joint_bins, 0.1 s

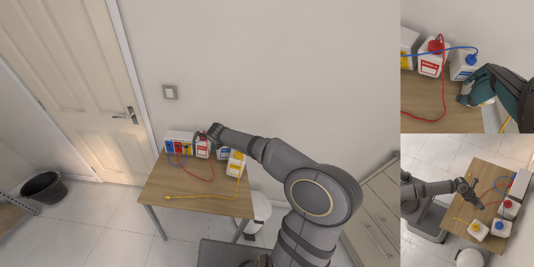R joints 28 22 62 101 125 -54 -89, 515 154 206, 3 20 -98, 86 -51 -8, 17, tips 12 19 105, 13 60 105, 6 36 62. Torso joints 515. Base. Camera 25 170 699, 78 10 -62, 13 -99 0

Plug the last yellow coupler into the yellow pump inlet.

127 125 130 140 123 146 137 54 128 128 128 128 128 128 128 128 128 128 128 128 128
